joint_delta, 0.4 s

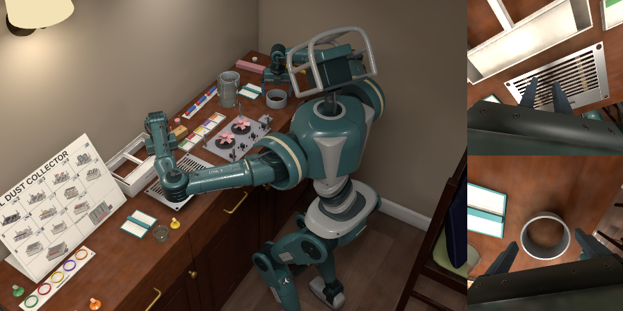R joints 76 51 -76 89 -99 93 -95, 507 -291 50, 0 0 -100, -75 -67 0, 108. L joints 85 62 -82 93 88 -93 4, 481 355 92, 0 0 -100, -45 -89 0, 29. Torso joints 375. Base. Camera -644 1026 1359, 53 -48 -70, -69 -72 -4

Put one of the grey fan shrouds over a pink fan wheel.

R482498493494490479497500 B500500500
